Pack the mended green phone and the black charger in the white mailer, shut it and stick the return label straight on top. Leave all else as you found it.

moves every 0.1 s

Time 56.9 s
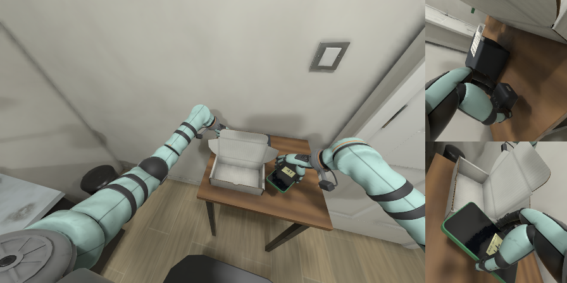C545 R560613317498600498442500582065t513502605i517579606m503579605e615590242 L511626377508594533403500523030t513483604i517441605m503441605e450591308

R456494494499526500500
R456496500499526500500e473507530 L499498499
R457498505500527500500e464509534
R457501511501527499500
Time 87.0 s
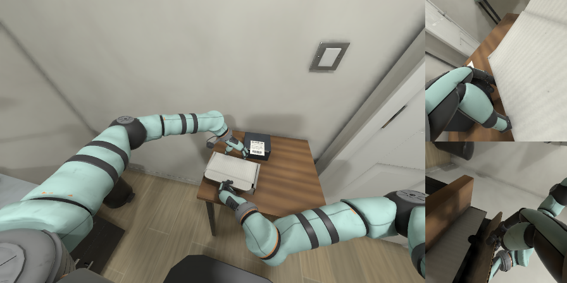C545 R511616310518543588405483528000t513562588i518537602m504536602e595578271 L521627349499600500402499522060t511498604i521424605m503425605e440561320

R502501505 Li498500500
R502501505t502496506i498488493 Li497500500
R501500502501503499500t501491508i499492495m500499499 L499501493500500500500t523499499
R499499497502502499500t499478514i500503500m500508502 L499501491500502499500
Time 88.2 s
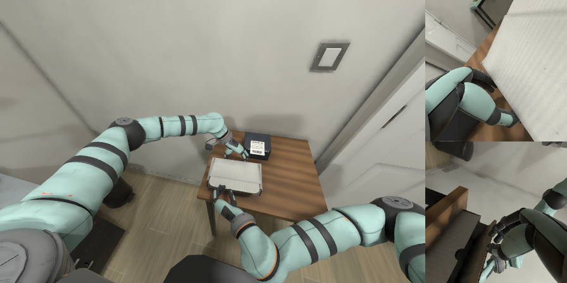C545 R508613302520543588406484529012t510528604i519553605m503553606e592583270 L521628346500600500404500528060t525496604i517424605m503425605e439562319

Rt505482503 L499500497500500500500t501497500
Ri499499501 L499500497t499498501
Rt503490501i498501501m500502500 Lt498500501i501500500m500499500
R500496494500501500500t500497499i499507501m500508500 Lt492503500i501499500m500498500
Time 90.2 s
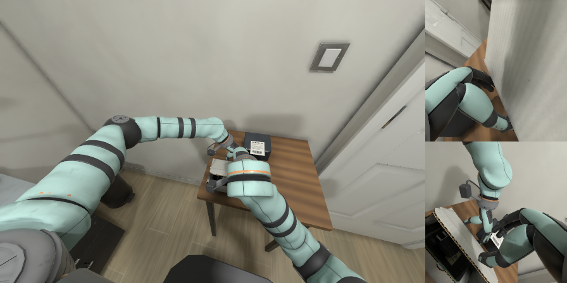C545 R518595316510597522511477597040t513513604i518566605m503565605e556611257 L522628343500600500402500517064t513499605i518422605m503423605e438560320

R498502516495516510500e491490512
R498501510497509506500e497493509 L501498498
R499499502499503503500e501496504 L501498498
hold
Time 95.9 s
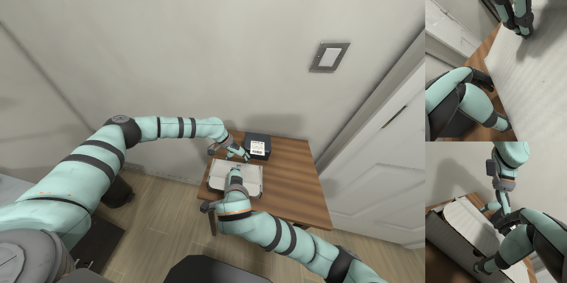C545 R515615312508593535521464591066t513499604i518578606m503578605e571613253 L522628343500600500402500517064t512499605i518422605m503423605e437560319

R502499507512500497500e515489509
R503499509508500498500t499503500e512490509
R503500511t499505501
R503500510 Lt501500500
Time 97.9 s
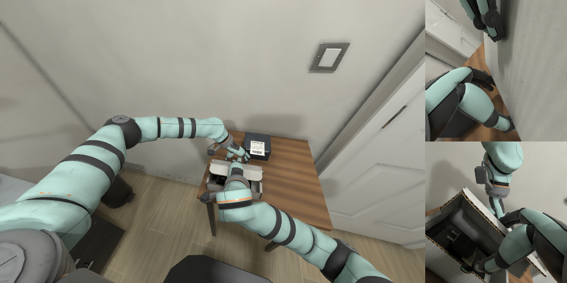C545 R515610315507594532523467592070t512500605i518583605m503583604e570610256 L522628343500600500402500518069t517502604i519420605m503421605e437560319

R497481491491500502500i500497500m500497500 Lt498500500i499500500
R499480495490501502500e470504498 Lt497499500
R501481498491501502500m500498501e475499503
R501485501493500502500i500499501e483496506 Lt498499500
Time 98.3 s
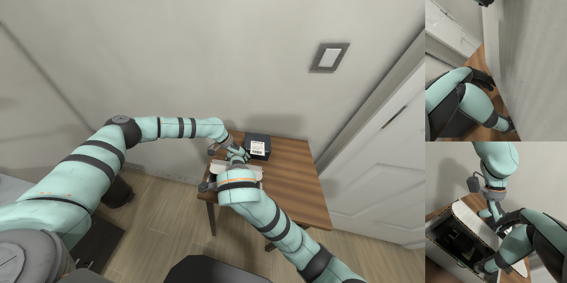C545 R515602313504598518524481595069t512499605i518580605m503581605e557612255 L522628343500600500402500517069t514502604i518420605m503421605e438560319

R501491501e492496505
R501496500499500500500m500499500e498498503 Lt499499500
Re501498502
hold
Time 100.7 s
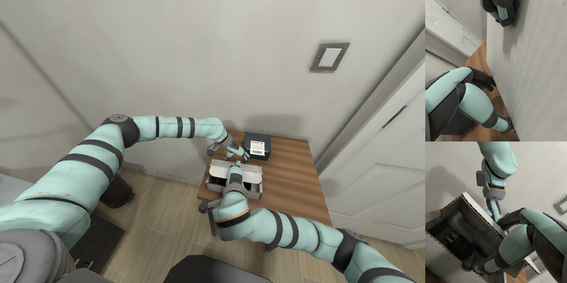C545 R515610314511589544520455587068t513499605i518580606m503580605e574606261 L521628343500600500401500515068t513501604i518420605m503421605e437560319

R503505506
R503503508501499500500
R502501509
R502499509498500501500e504490508
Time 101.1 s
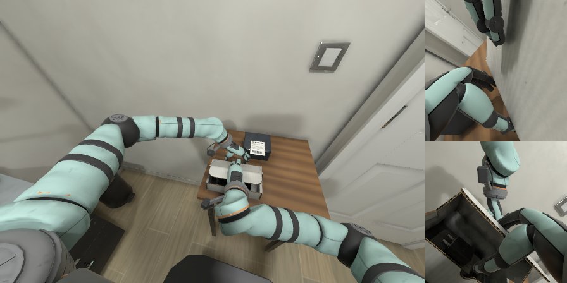C545 R516612318511588545520453586068t513499605i518580606m503580605e577603263 L521628343500600500401500515068t513501604i518420605m503421605e436560319

R502499509497500501500
R503498510497500501500
R503498510
R502499506 Li500501500
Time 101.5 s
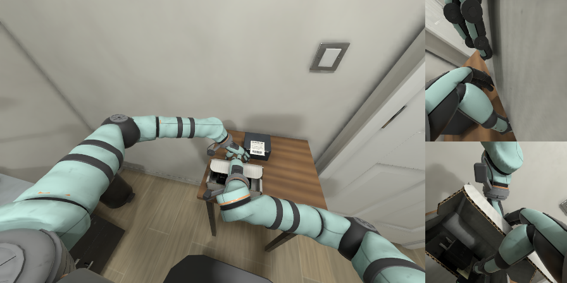C545 R516612322510590542520457588069t513499604i518580606m503580605e579599265 L521628343500600500401500515068t511501604i517420605m503421605e437560320

R501500502499500500500
hold
Lt502500500
Re502496503
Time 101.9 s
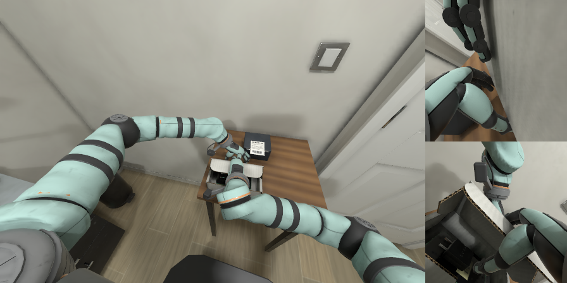C545 R516612322510590542520457588068t513499604i518580606m503580605e579599266 L521628343500600500401500515067t511501604i517421605m503421605e437560320

Re506484511 Lt503501501
Re509470519
Re509462523 Li501500501
Re506458523 Lt503499500
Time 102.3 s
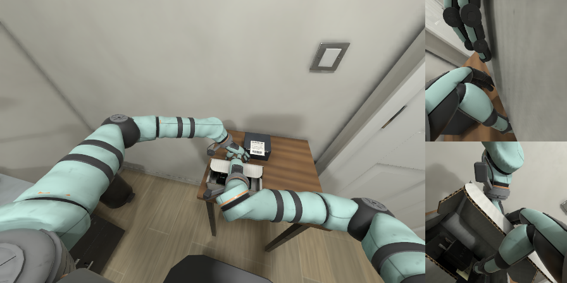C545 R516612322510590542520457588068t512499604i518580606m503580605e582589272 L521628343500600500401500515070t512503605i518420606m503421605e437560319

R500499499t501501500e502456522 Lt502500500i501501500
R500495498496500501500e501462517 Lt501493501i500506500m500503500
R500488496491500502500e502475509 Lt501486501i500510500m500505500
R499484494488500502500e502485504 L500498498t501482501i500511501m500506500
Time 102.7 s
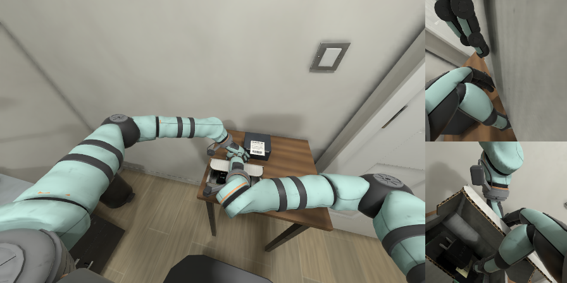C545 R516609321508593535521464591068t513499604i518580606m503580605e583574279 L521628343500600499401500515056t512494606i518427606m503424605e437560319

R499483492486500503500e502488503 Lt501489500i500505500m500502500
R498488490487500503500 Lt501499500i500499500m500499500
R497495488490500502500t499500500 Lt500506500i500495500m500497500
R497501488493500501500 Lt500508500i500494500m500497500
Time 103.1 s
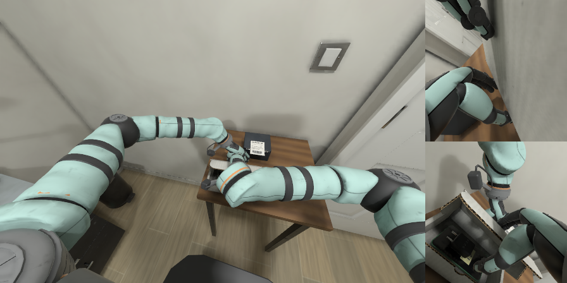C545 R515606316505598518522481596068t513499604i518580606m503580605e583571280 L521628342500600500401500515053t512491606i518427606m503424605e436560319

R498505489496500501500 Lt500509499i500495499m500499500
R498507489497500501500 Lt500509499i500494499m500497500
R498508490
R499506492499500500500i500499499
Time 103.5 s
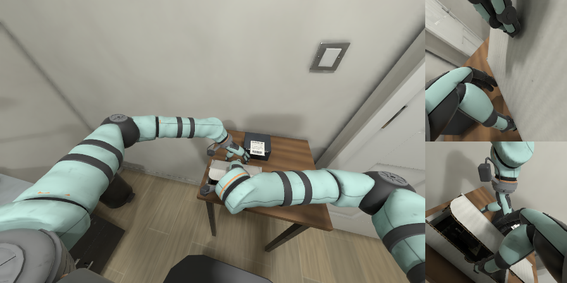C545 R514610312504599515522485596068t512499604i518580606m503580605e582572279 L521628342500600500401500515066t512500605i518421605m503421605e436559319

hold
R500495500498500501500
R501488505496500501500i500499500e503489503
R502482505495500501500e503480505
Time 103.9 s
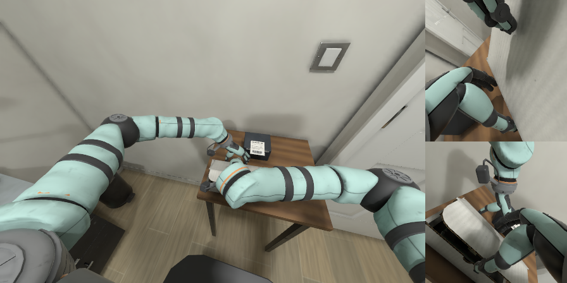C545 R514607313503599510522489597068t512499604i518579605m503580605e583570280 L521628342500600500401500515068t512501605i518420605m503420605e436559319

R501479501494500502500i500500501
R500478498493501502500
R500481497494501501500
R500486498496500501500
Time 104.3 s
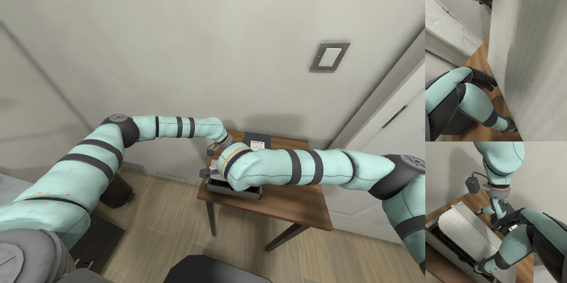C545 R514599313501600501523499597068t512499604i518579606m503580605e583562282 L521628342500600500401500515068t512501605i518420605m503420605e436559319

hold
R500497499
hold
hold
R501500501t500506500i500496500m500494500 L500499497501500500500
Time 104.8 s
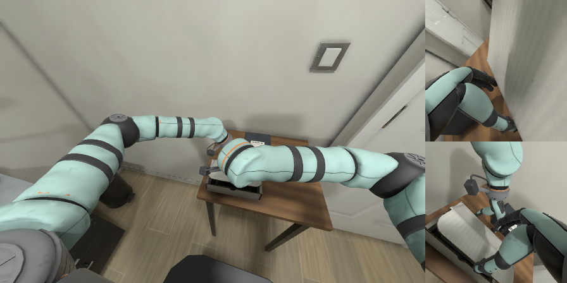C545 R514598313500600500523500597068t512499604i518579606m503580605e583561282 L521628342500600500401500515068t512501605i518420605m503420605e436559319

R502501504t500512500i500490500m500489500 L500499496
R503502505501500499500t500512500i500489500m500488500
R503502505t500512500i500490500m500488500
R502503503t500506500i500493500m500496500
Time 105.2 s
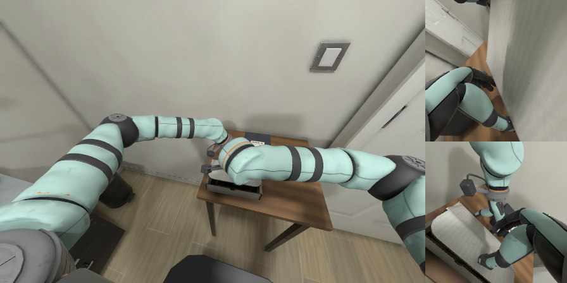C545 R515600316501600501523499597043t513512604i518568606m503567605e584562281 L521628342500600500401500515068t512501605i518420605m503420605e436559319

R500504499502500500500t501507499i500496499m500498499
R499505496504500500500t500499500i500498500m500498500
R499505494505500499500t500501500i500498500
R499506494508500498500t500511499i500491499m500496500
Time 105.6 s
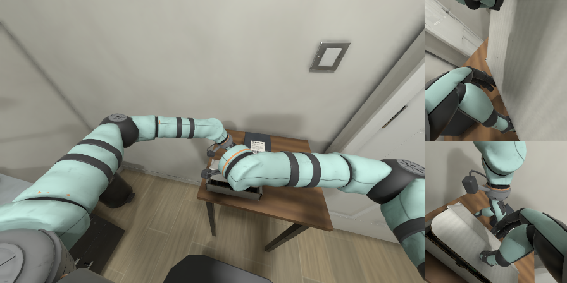C545 R515602315502600506523494597035t513516604i518564605m503563605e584564281 L521628342500600500401500515068t512501605i518420605m503420605e436559319

R499508494512500497500t502524494i499483496m500492498
R499508494516500496500t503530490i499479494m500489497e497514498
R500508494518500496500t499491502i500506502m500501501
R500507496519500496500t498481505i501513503
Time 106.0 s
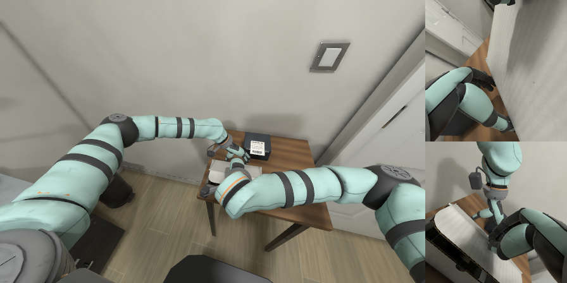C545 R515606314507596528522471593002t514537600i517549603m503555603e582570280 L521628342500600500401500515068t512501605i518420605m503420605e436559319

R500507499517500496500t498479505e496519495
R501507502510500497500t499487501e499516495
R502507504t500491500e501507497
R502507506498500500500t500495500e503498500
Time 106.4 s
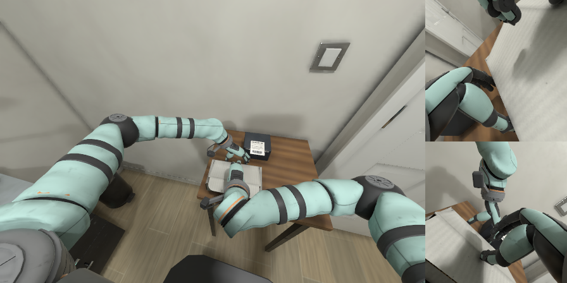C545 R515609316510590543520456588033t513515604i518561605m503561605e581576279 L521628342500600500401500515068t512501605i518420605m503420605e436559320

R502505506495500502500
R501502504496500501500t500501501
R501500501498500500500t500502501
Rt500504500
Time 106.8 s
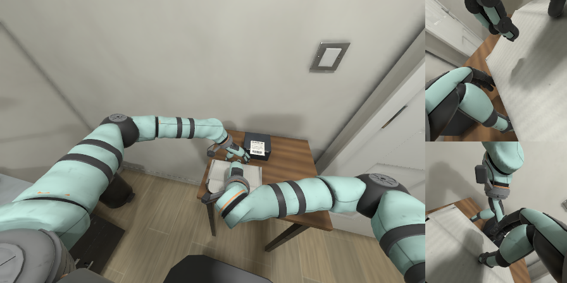C545 R516611318509592538521461590036t512512605i518561605m503561605e582574279 L521628342500600500401500515068t512501605i518420605m503420605e436559319

Rt500505500
R500496499501499500500t500503499i500498500m500497500 L500498499
R500485499502495498500i500496501m500495500
R500475498503490495500m500495500
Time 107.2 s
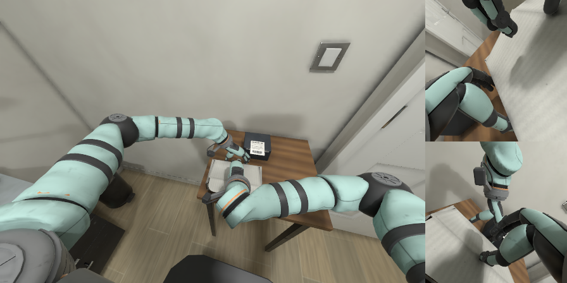C545 R516609318509592539517460590031t513515605i518559605m503558605e582572279 L521628342500600500401500515068t512501605i518420605m503420605e436559319

R500472496504486491500i500495500m500495500e509470505
R499473494505484488500i500493500m500495500e507468505
R497483490506483484500i500493499m500494499e503474504
R496492487508482480500i500494500m500494500e498478504
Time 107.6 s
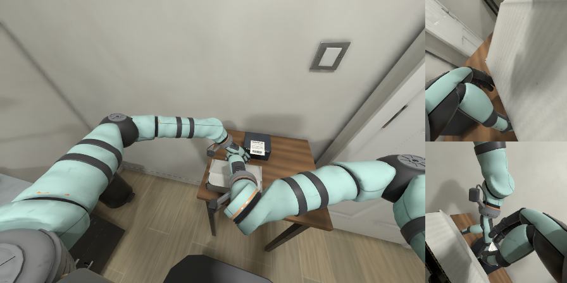C545 R515599315515586548488453587023t513516604i518552606m503552605e585560281 L521628342500600500401500515068t512501605i518420605m503420605e436559319

R495497485508481479500i500494500m500495500e496481503
R495500483508481479500i500495500m500495500e495480504
R495500482508481479500i500493500m500495500e492479504 Lt501501499
R496501481508482479500m500495500e491480504
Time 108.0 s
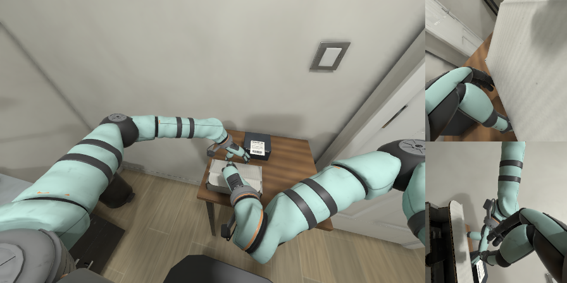C545 R513598309525572565449453572017t513516604i518545606m503545605e583552283 L521628342500600500401500515068t512501605i518420605m503420605e436559319

R497502481508482478500t501510499i499494498m500498499e489481503
R497504481508482478500t500504500i500498499m500498499e487480504 Lt501501500
R497506483509482479500t500506500m500499500e484479504
R498508486509483479500t500505501e481479504
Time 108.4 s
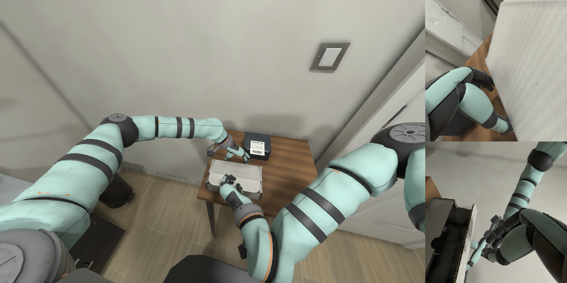C545 R512600302525553581418467547008t513521604i518541605m503542605e577544285 L521628342500600500401500515069t512502604i518420605m503420605e436559319

R499509490507485481500t500506501
R499509494505488485500t500506500
R500505497503493492500t500507500
R500501498t500507500 Lt500499500
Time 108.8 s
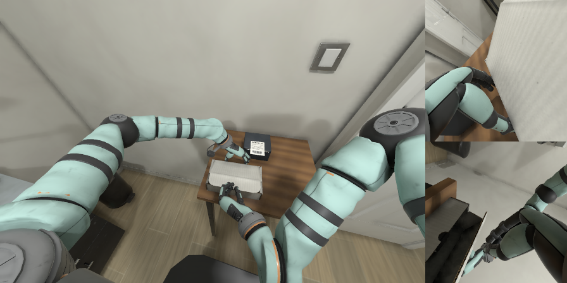C545 R512604300520540589406484528001t513528605i518542605m503542605e570539286 L521628342500600500401500515069t513502604i518420605m503420605e436559319

Rt500506500
Rt500506499
R500500498t501512496i499494498m500496499
R499506495503500499500t502522489i498486493m501492496
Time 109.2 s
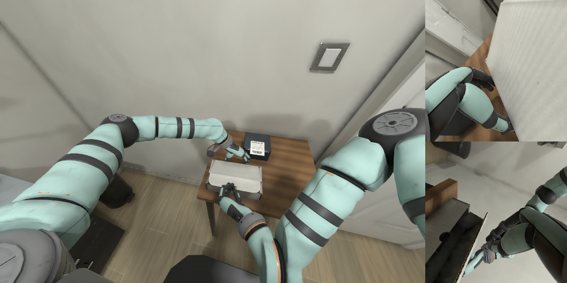C545 R512604300520540589406484528000t513535604i518542605m503541605e570539286 L521628342500600500401500515068t513501604i518420605m503420605e436559319

R499513493506500498500t503524488i498483492m501492496
R500513495506501498500t502515493i498489495m500496497e495524502
R500511498505500499500t501505498i499495498m499499499
R500507501t501499500i501498500m499501501
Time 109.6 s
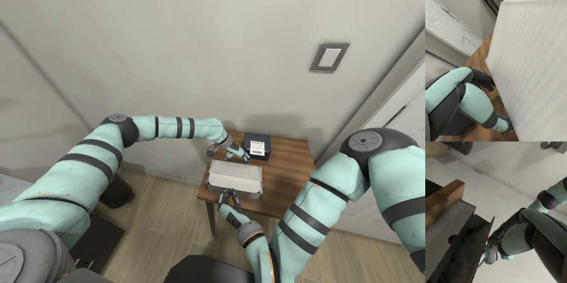C545 R511609299521532592405484527000t511537603i515543605m504540604e568550287 L521628342500600500401500515068t513501604i518420605m503420605e436559319

R501504503501500500500m499501501
R502502504t500500499i501498499
R502501504t500501499
R502502505
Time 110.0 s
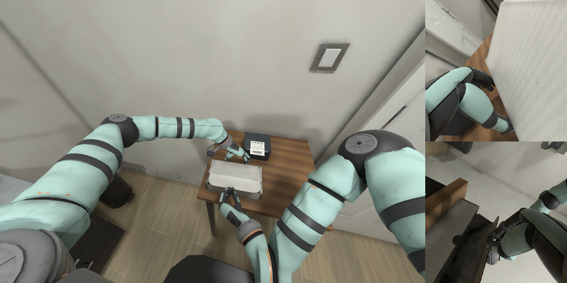C545 R512611301521532593405483527000t512535603i518542605m503541605e568550287 L521628342500600500401500515068t513501604i518420605m503420605e436559319

R502503505t501506498i500495498m501499499
R502504505t502516493i499488495m501495497
R502506506t504526486i498481490m501491494
R502506507t504527485i496482490 Lt502500501
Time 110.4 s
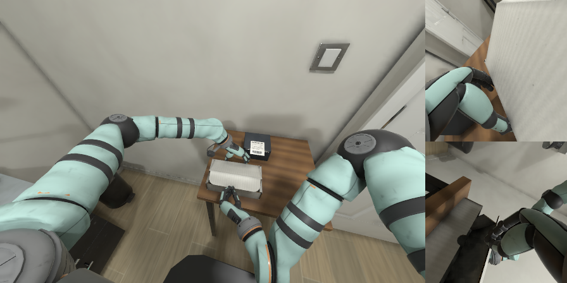C545 R512614303521531593405483527000t513540601i520538604m504540604e568550287 L521628342500600500401500515068t511501604i517420605m503420605e436559320

R502506508t504522487i495485492
R502505509499500500500t504522488i497483491e494492501
R503505510497500500500t504523487 Li501501500
R503504510496500501500 Lt503499500
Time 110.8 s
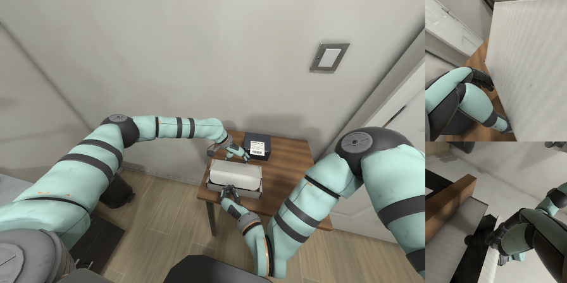C545 R513617307521533592405484527000t513541602i518538604m506540604e566548287 L521628342500600500401500515069t511502605i517420605m503420605e436559320

R503503510496500501500i497483490 Li502501501
R503502510496500501500 Lt504499500i502500501
R503501510496500501500
R503500511496501501500
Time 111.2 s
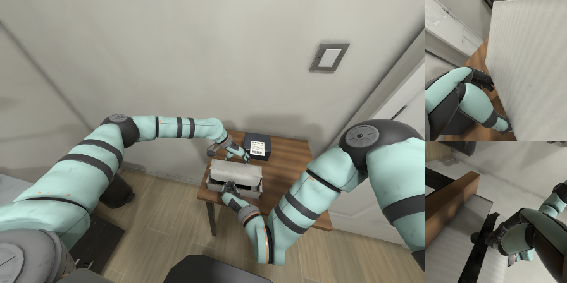C545 R514618311520539590405484528000t512541602i518538604m506540604e566544287 L521628342500600500401500515068t512501604i518419606m503420605e436559319

R503499510496501501500e495485500
R502499506497500500500e495488500 Lt504500500i501502500
hold
hold
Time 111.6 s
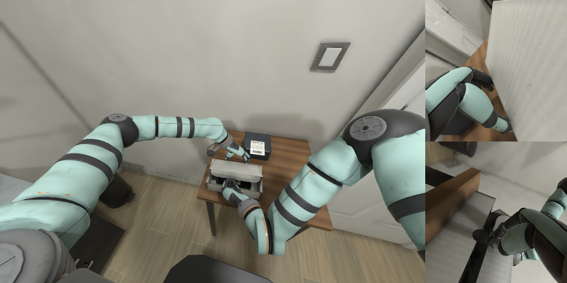C545 R515618313520543588406485529000t512541602i518538604m506540604e564540287 L521628342500600500401500515068t512501604i518420605m503420605e436559319

Rt504520489i498485492m498493496
R501498499500500501500t502516491i499489495m498495498
R499495493498501504500t501506495i500498498m498502500 Li501501500
R498491485496503507500t500486501i503515503m498516503 Lt503499501
